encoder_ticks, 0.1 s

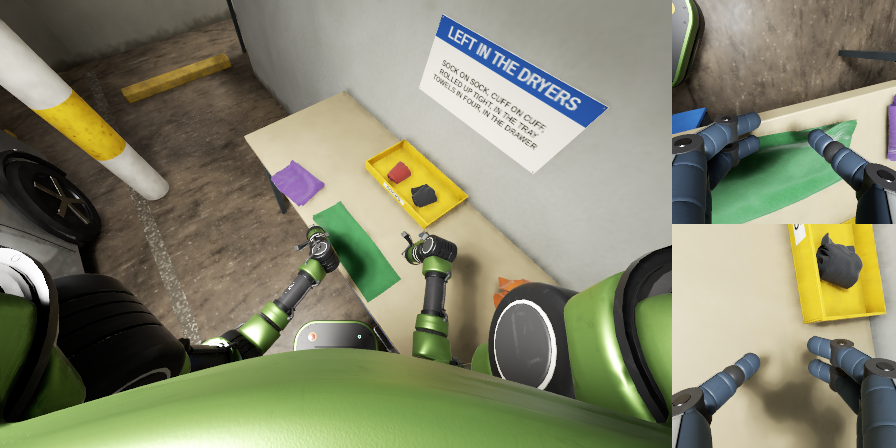R joints 16 -16 104 17 -80 28, 457 -311 914, 61 -28 -74, 39 -70 59, 42, tips 0 -30 145, 12 29 146, -12 29 147. L joints -36 -8 91 -56 -57 -100, 469 72 895, 30 6 -95, 88 36 31, 42, tips 0 30 145, 12 -29 146, -12 -29 147. Torso joints 798. Base. Head 0 63. Camera 95 -1 1784, 45 0 -89, 0 -100 0
2230,1872,3229,2241,1137,2369,42,0,-30,145,12,29,146,-12,29,147,1639,1953,3089,1412,1400,909,42,0,30,145,12,-29,146,-12,-29,147,798,0,0,2048,2048,2765

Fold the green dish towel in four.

2259,1871,3234,2274,1124,2470,43,0,-30,145,12,30,146,-12,30,147,1592,1967,3077,1429,1368,923,42,0,31,145,12,-29,147,-12,-29,147,798,0,0,2048,2049,2764
